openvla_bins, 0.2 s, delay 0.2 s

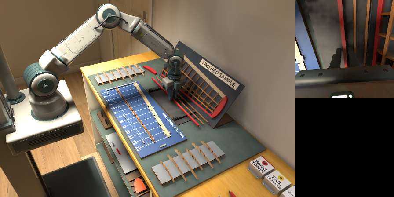R 129 -8 1237, -1 79 62, 88 -28 38, 18. Base. Camera 801, 2 -79 -62

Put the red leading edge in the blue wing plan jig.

128 128 128 128 128 128 0 128 128 128
